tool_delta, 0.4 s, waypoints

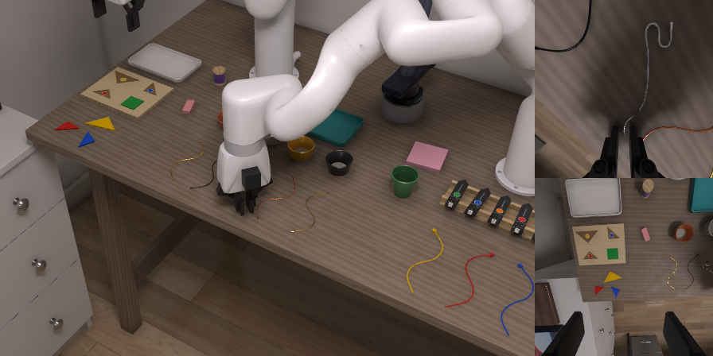R -322 832 1445, 0 100 0, 82 0 -58, 89. L -49 1084 1143, 0 100 0, 94 0 33, 13. Camera 1110, 0 67 75, 100 0 0

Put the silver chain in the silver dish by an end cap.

L500500504
